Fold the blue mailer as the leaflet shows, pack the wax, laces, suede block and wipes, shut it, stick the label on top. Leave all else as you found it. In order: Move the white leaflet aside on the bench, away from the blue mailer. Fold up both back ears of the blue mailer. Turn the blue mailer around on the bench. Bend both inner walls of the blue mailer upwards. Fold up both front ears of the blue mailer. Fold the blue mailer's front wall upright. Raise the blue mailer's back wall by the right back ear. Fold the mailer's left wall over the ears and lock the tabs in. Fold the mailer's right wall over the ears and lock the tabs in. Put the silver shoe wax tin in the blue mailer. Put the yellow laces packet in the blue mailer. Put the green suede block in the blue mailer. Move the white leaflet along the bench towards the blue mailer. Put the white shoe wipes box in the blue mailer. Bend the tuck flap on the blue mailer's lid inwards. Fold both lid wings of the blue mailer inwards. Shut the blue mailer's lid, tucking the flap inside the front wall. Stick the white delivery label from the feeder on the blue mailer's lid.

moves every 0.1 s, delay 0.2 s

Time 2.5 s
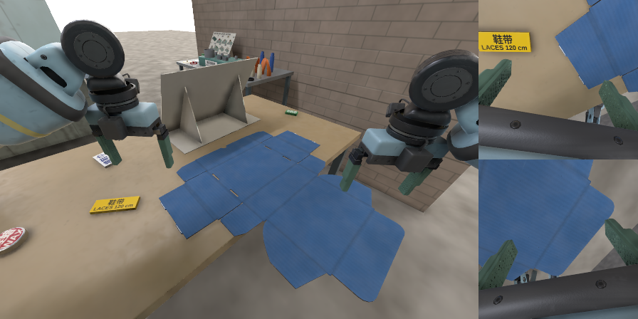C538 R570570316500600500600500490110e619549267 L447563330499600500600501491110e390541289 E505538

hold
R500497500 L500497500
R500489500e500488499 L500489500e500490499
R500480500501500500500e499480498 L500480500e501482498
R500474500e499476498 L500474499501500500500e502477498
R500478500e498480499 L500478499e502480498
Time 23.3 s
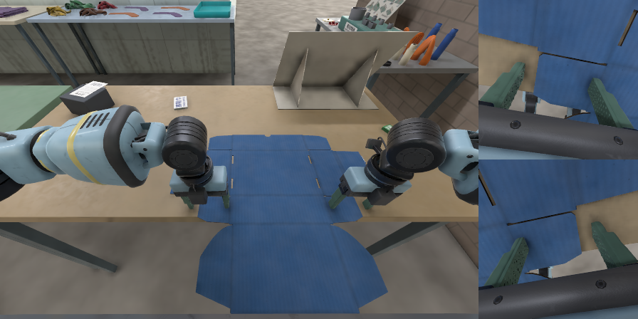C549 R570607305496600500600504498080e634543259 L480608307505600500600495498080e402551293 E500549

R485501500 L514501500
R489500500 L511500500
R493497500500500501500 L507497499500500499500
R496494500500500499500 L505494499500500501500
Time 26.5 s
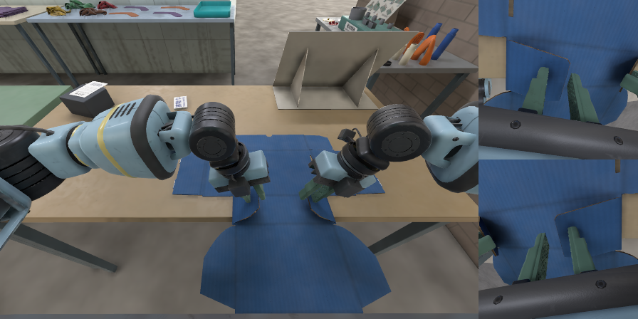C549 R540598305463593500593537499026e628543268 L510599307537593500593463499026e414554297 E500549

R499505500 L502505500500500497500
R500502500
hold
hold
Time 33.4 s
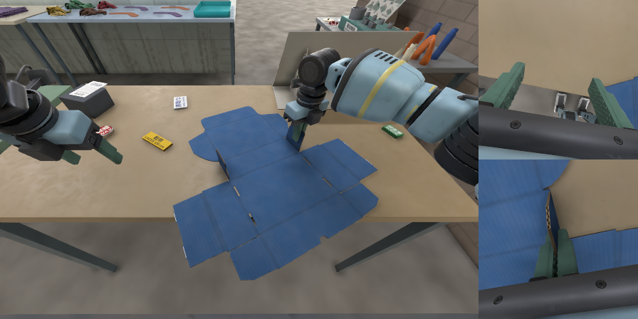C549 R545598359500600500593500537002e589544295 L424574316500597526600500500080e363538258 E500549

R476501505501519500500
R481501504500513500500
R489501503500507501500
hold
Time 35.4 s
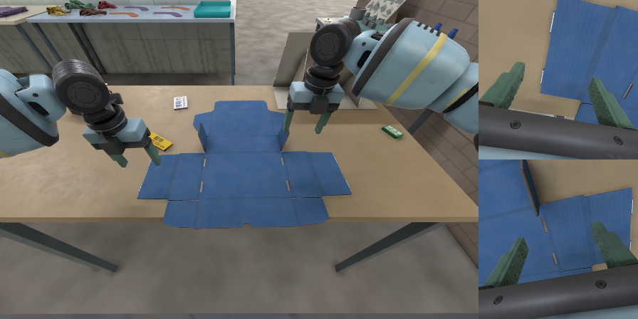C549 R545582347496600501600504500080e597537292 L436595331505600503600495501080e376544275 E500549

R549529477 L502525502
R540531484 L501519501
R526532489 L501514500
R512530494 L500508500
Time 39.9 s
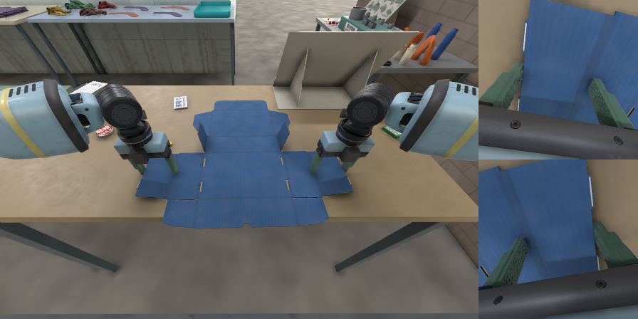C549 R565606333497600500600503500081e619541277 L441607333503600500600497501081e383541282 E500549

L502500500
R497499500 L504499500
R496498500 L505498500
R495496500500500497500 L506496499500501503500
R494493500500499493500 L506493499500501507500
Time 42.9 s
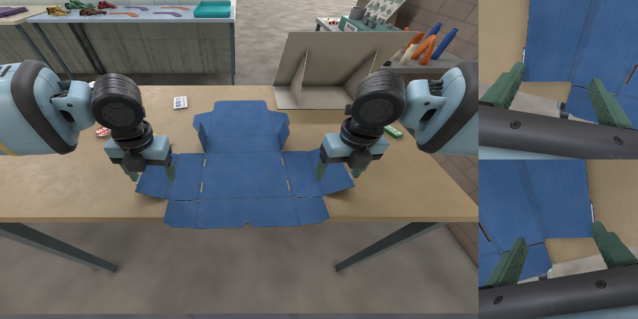C549 R561594317506600501600494501080e622533274 L447595316494600501600506500080e382532280 E500549

R481522486499500504500 L519522486499500496500
R491524493 L509524493
R496523497 L504523498500500499500
R499519500 L502518500
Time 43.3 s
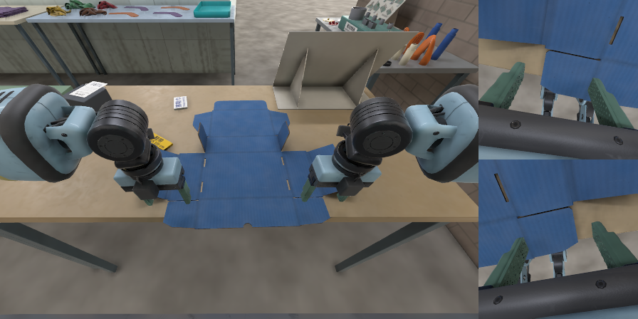C549 R549600305496600500600504501080e622536274 L458601305505600500600495501080e383536281 E500549

R500513500 L500513500
R500506500 L500507500
hold
hold
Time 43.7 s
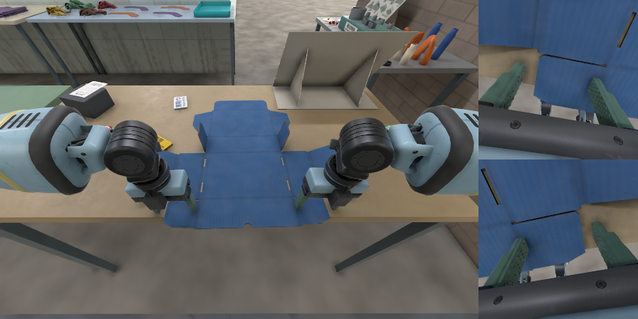C549 R548607304495600500600505501080e622540275 L459608304505600500600495501080e384540282 E500549

R495502500 L507502500e505498504
R490501500 L514501499e510497508
R488501500e493496507 L515501499
R490500500e493497506 L511500500
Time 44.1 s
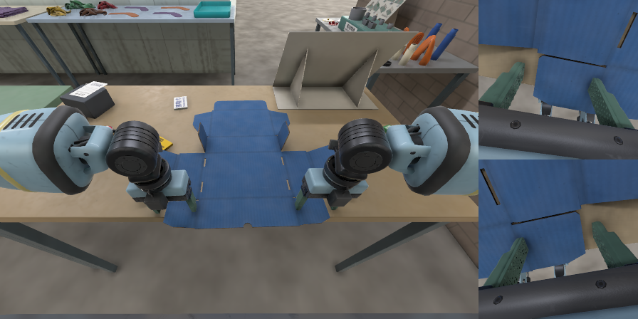C549 R548607305496600500600504501081e621540276 L460608305504600500600496501081e385540283 E500549

R493497500500500501500 L506497501500500499500
R494493500500499500500 L505494500500500501500
R494490500501499496500 L506490500500500504500
R493489500501500492500 L507489500500500508500
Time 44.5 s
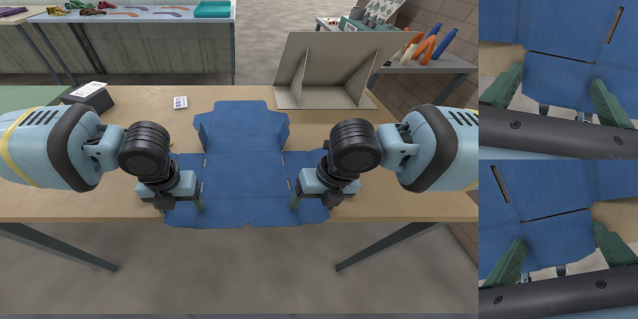C549 R545607304497600500600503501083e618539278 L463608304503600500600497501083e388539286 E500549

R491489500500500490500 L509489500500500510500
R490489501500500489500 L510489500500501511500
R489490500500499489500 L511490501500501511500
R490493500500499492500 L510493501500501508500
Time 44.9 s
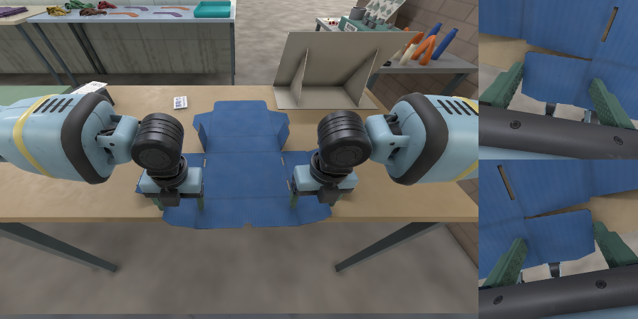C549 R545603304510599500599490501083e612536283 L464604304490599500599510502083e395535290 E500549

R496497501500500503500 L504497501500500497500
R503502501500500515500 L497502500501500485500
R508510501500499521500e542513472 L492510500501500479500
R509516500500499522500e540516469 L491516500501501478500
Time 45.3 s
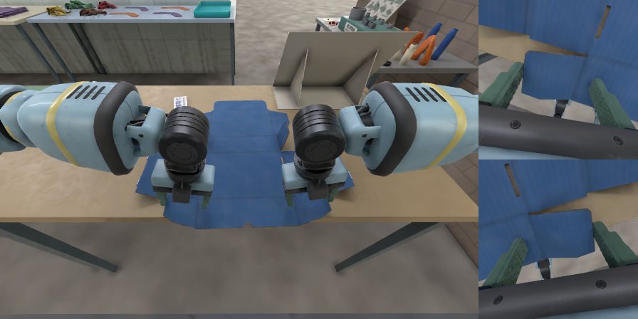C549 R543599305522598500598478501082e605532287 L466600304478598499598522502082e403532293 E500549

R502513500500500517500 L498512501500500482500
R494504500500500512500 L506504501500500487500
R491494500500500510500 L509494501500500490500
R489485500500500511500 L512486500501501490500
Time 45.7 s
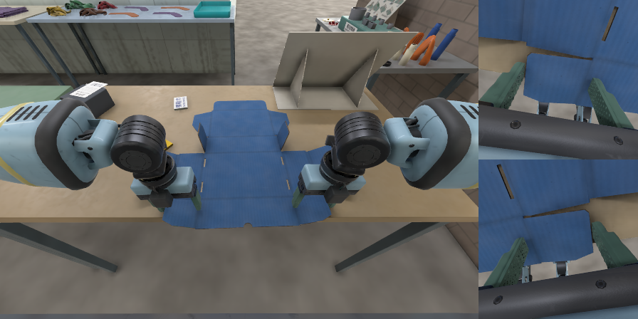C549 R545605305493600500600507501081e620539277 L463606304507600500600493502081e386539284 E500549

R485480500500500511500 L515479500501501490500
R482478500500499510488 L518477500500501490488
R477479500500499508500 L523479500500500492500e504493504
R477480500500500505478 L522481500500500495481e511489508
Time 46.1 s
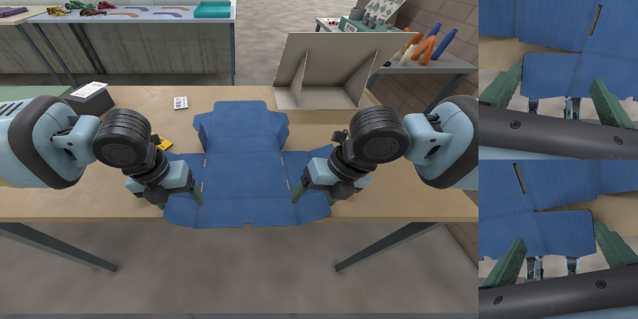C549 R543599305482598500598518501084e624539273 L465600305518598501598482502084e382539281 E500549

R477484499 L524484500
R475489500500500502483 L525489501500500498483
R474499499499500503500 L525499500499500497500
R474506500500500504486e486501512 L525507501500500496486
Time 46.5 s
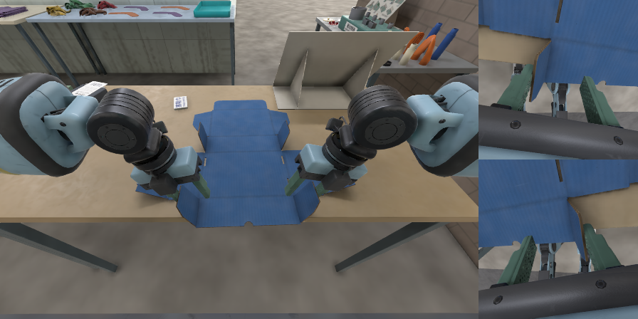C549 R534591305475597500597525501058e620536276 L475592304526597501597474501058e387535284 E500549

R477514500500500505500 L523514501500500494500
R481518500500500507495 L520518500500500493496
R486521499500500507500 L515520500500500493500
R490519500500500507500 L510519500500500493500
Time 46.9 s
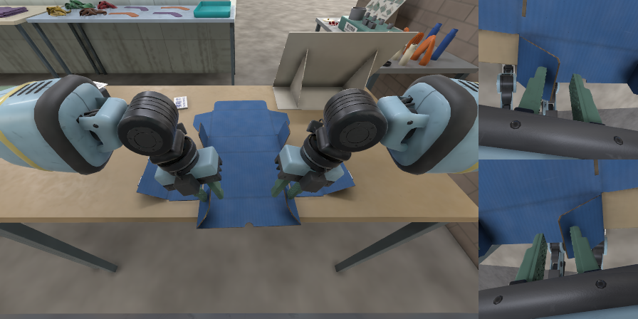C549 R523593305470595500595530501030e614537282 L486594305531595500595469501030e393538289 E500549

R494515500500500506500 L506515500500500494500
R497510500500500505500 L503510500501500495500
R499505499500500503500 L502505500
L500502500500500499500
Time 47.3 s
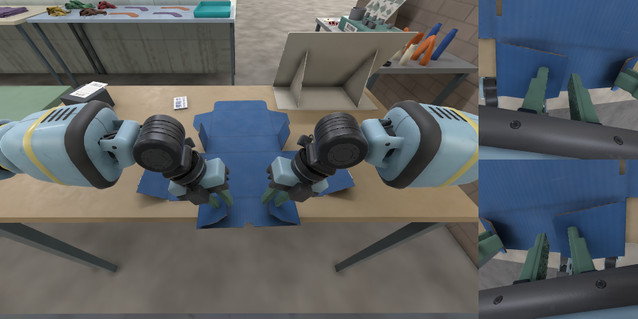C549 R518601304460592499592540501025e614544282 L490602305540592500592460501026e393545289 E500549

hold
hold
R507489502510500494500 L495487501500499505500
R516479503520501487500 L489475501500499510500e504474504
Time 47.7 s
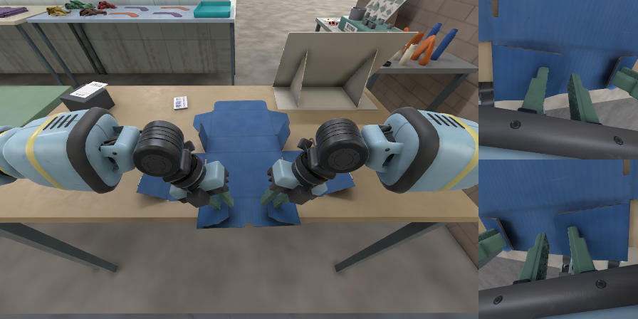C549 R518602304458591499591542501025e615545281 L491603305542591501591458501026e392547288 E500549

R525480502526503481500 L481469500500500513500e503467502
R532491501527505479488 L475470499499500514500
R533505503525507480500e496490504 L475471500499500512500
R532515502521508483480e493501506 L479475500500502510540
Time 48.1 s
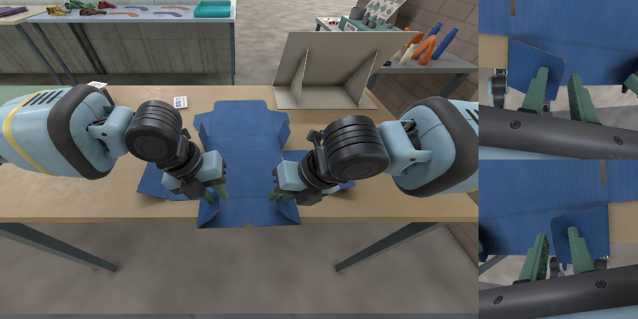C549 R524596305474594522597525508025e615538281 L486594305531595501595469502026e393538289 E500549

R522517501512506490500e496507504 L493482500501510509540
L508488501502520508540
R507515500498501499500 L518491502502529509500
L520491502503533509500
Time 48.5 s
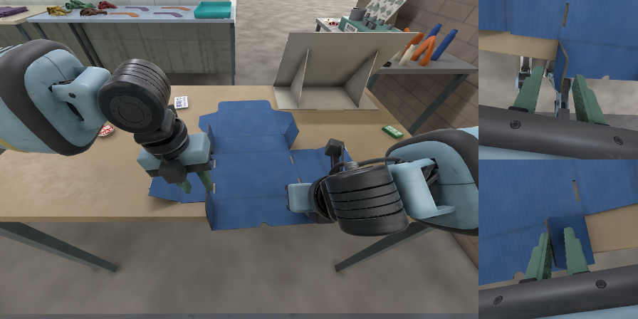C549 R536596306498585553600501503016e613535283 L479584305517599500599483496045e395529289 E500549

L521492501504535509500
R505514500496501501500 L519495501506535509500
R505514502489501500500 L518498501508534508500e528490507
R505513505481501500500 L518500500509534507500e523491505
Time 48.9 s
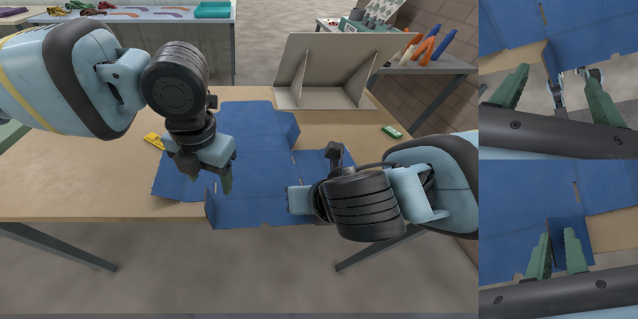C549 R536596306499584554600499503016e612535283 L486580305504600500587497451070e408526295 E500549

R505511509472502500500 L517502500510534506500e520492503
R504509512466502500500 L517503500511534505500
R502507516463502501500 L516503500510533505500
R500506517462502501500 L515502500509530505500
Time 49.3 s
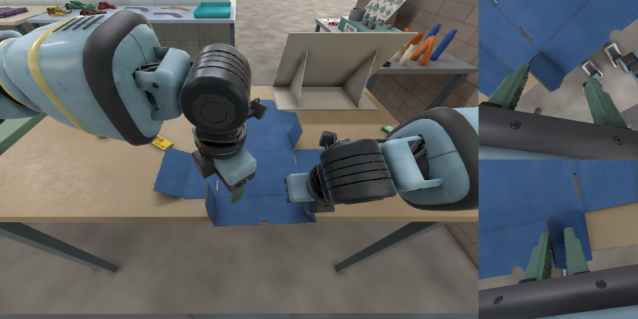C549 R537596308501594534600498503016e612532283 L493579304496599514552514416070e418522297 E500549

R499507515463501501500 L512503500507524504500
R499510514464501501500e468516519 L508502501505517503500
R499514513466502502500 L505501501503509501500
R499517512470502502500 L502502501
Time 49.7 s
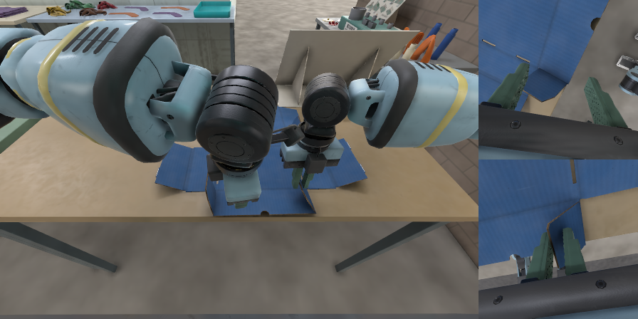C549 R537594313504598482600497503014e604533289 L499579304498596528510528405070e424520298 E500549

R500518508476501502500 L500513505
R501519505483501502500 L500524510500500500466
R502519501490502502500 L501532512
R503518499 L502534512e502518504
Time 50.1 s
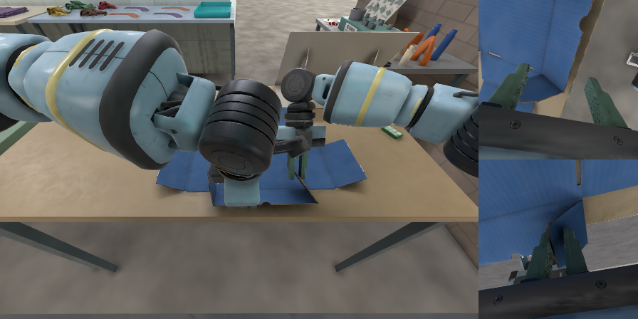C549 R536594319504581441600498503015e588541296 L500582304500595531502531405070e425521298 E500549

Re507509498 L501534512e502517503
L501532512500499500461e500518503
Re506506498 L501525510e501514503
L502516509500500500500
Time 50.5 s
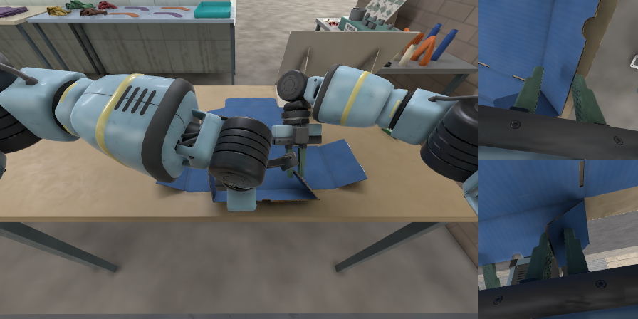C549 R536594319504575434600498503017e584543298 L500595309500595531501531405037e425529300 E500549

R501515500499500504500
hold
hold
R501507500499500502500e503499499 L501502502
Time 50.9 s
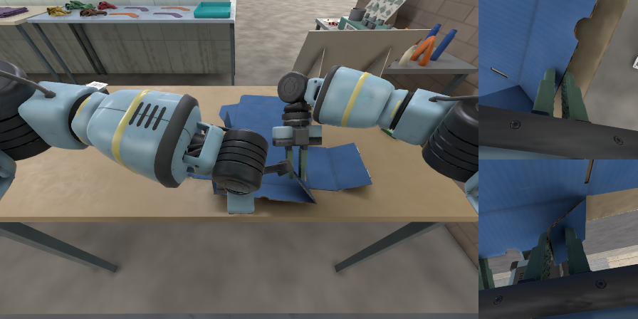C549 R536595319504576435600496502019e584543298 L500601311499595531501531405010e426532300 E500549

R501501500500500501531e501489500 L500500500500499500524
R500500500500500501500
hold
L500500499499500499500
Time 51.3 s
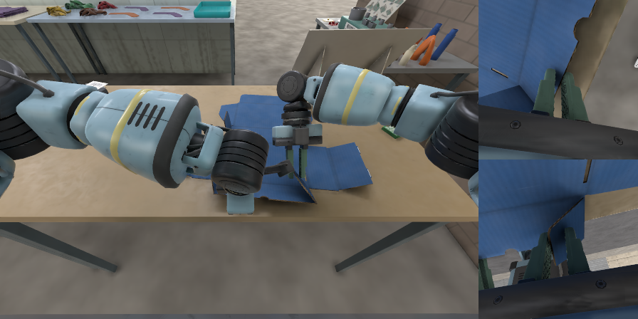C549 R537594319506576435600494502017e584540297 L500600310499595532500532405011e425531300 E500549

hold
hold
R501498500 L500498500
R507488501502501500500 L500488496
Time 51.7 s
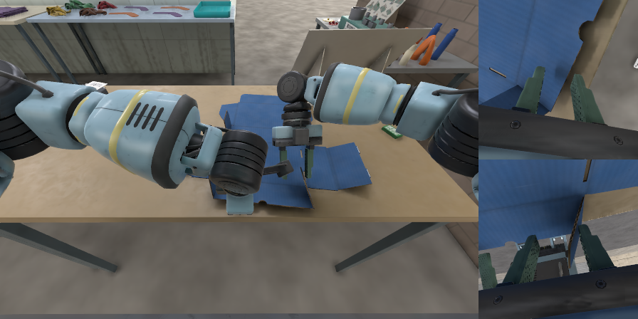C549 R536595318505576435600496502050e584539297 L500601310500595532500532405034e425532300 E500549

R513477502506501500500 L500476493500500500536
R514476498515503500500 L502467497498501500500
R512482493524504500500 L505463504495502501500
R512484491530505500500e547470473 L506464507494502501500e502482497
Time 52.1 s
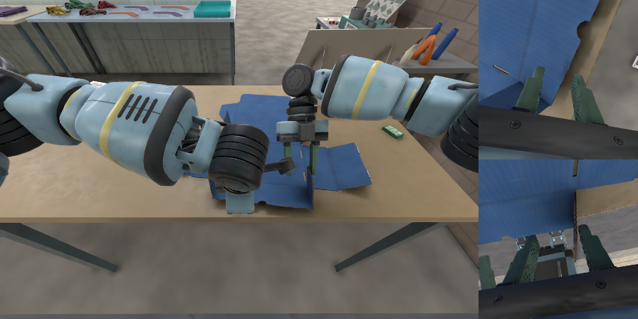C549 R539590319504578438600496501050e588536295 L500595308500595531500531405041e424529299 E500549

R512482491533506500500 L506470508495502500500e502485497
R512481491534506500500 L504477508496502500500
R510484492528504501500 L502488504
R507488494520503501500
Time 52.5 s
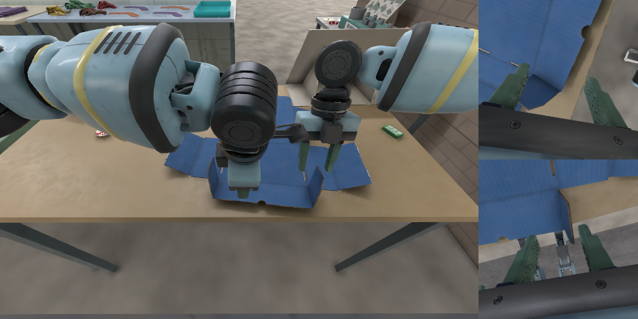C549 R544582315502597475600496492050e607524285 L502580311500597524497524403070e425522298 E500549

R503494497510502500500 L500501501
R501498499503500500500
hold
hold
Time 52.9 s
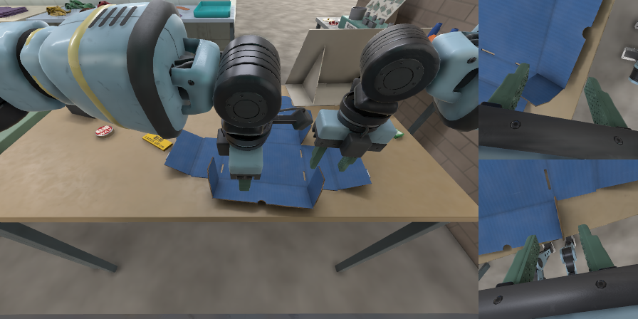C549 R548577313501600507599500486050e617520276 L502577312500597522496522403070e425520298 E500549

R499510498506500499494 L491501497496495500500
R497520497513500498480 L481501493492489499500
R497527498516500497500 L471501490489483498500
R497529499515500498500e500506502 L467501488488480498500
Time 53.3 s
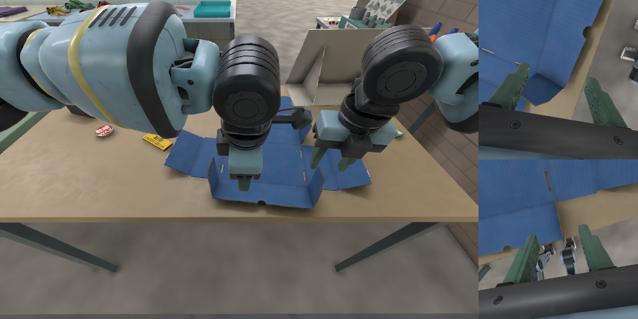C549 R548578313501599510599500487046e617520275 L501577311499598520499520402070e424521297 E500549

R498528502509500499500e499508504 L471502490489483498500
R499524505504500500500 L479501492491488498500
R501522507 L489501496495493499500
R502518506500500500470
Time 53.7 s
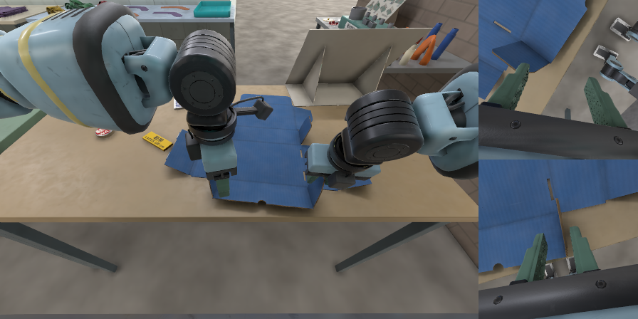C549 R547590313504595530599500487030e618524276 L489578307500600504525504403070e412524295 E500549

R501510503
L500500500
R500501500
R499500499
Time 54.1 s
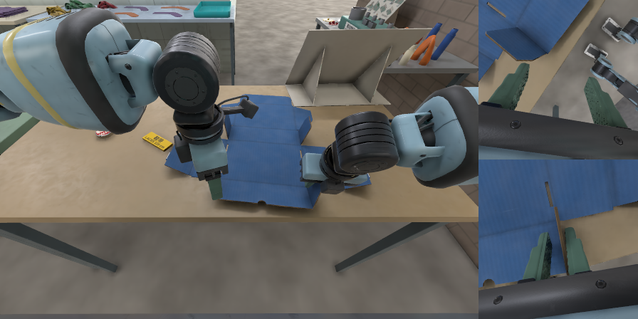C549 R547598315504595530599500487011e617528278 L486578306500600500531500405070e409525295 E500549

R493500496500498500500
R485500491500495500500
R479500487500493500500
R478500486500493500500e486495510
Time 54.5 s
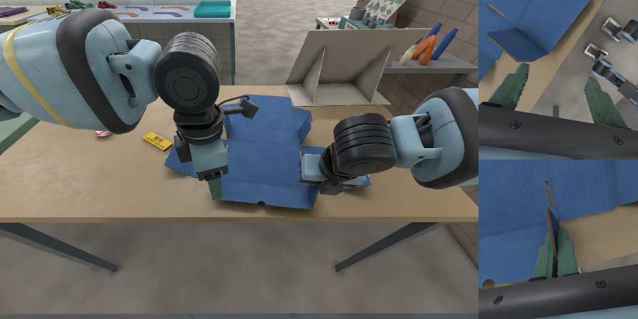C549 R546598314504595531599500487002e616528278 L486578306500600500530500405070e409525295 E500549

R480500488500494500500
R484500490500495500500
R491500494
R497500498499498501500
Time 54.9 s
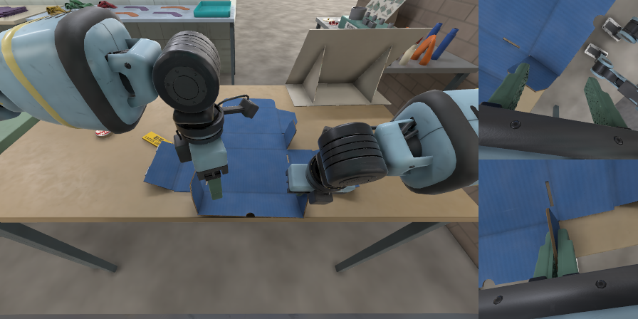C549 R537597309502595531600499497002e611526283 L486578306500600500530500405070e409525295 E500549

hold
L500500500
R500500500500500500500
R500500502496500500500 L503501500502503501500
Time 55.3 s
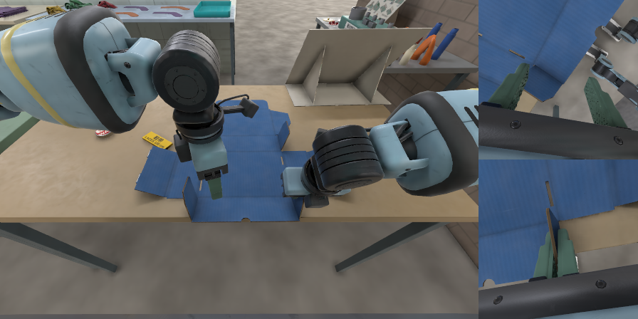C549 R535597307500595531600500499002e610526283 L486578306500600500530500405070e409524295 E500549

R500500505487500500500 L510502499507507501500
R501500509477500499500 L518503498512512502500e517489503
R501501512469500499500 L523504497517517503500
R501502514465501499500 L523504497517517503500
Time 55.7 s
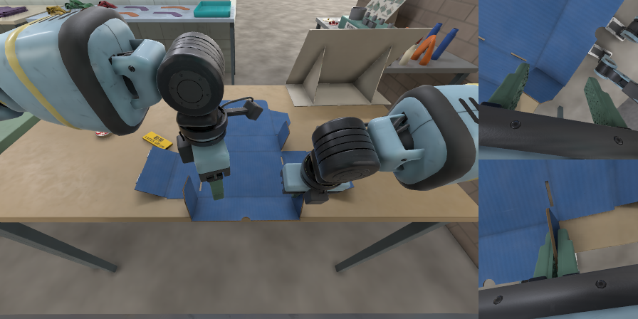C549 R535597308500597523600500500002e609526284 L487578306500600505526504404070e411524295 E500549

R501503514464501500500 L519503498513513502500
R501505513466501499500 L513502499509509501500
R500506511469500499500 L506501500
R500506509474500499500 L502505502
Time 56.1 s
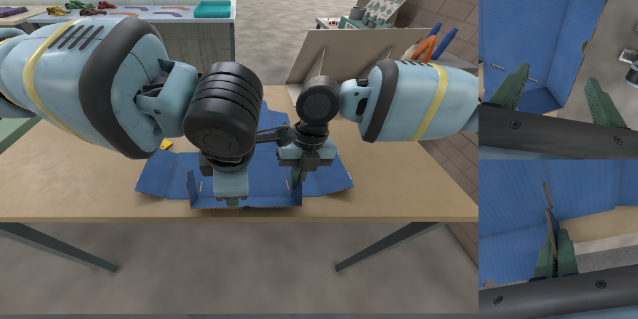C549 R535596314500597474600500500002e601531290 L496580305499596527503527404070e420520297 E500549

R500505507480500500500e470516511 L500517506
R500504504486500500500 L500529509500500500466
L500534511
R500502500498500500500 L500534511
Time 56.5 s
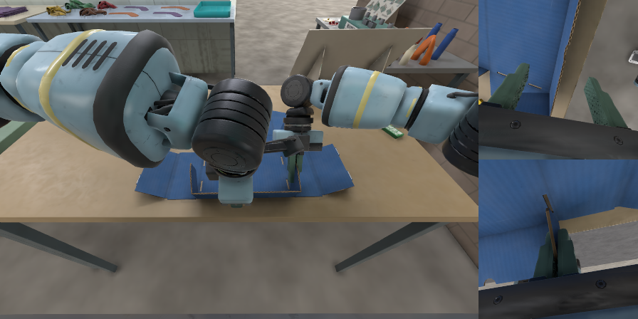C549 R535598318500579439600500500002e587540296 L498583305500595531499531405070e422521297 E500549

L500533511
L500528509500500499463
L500515505
hold
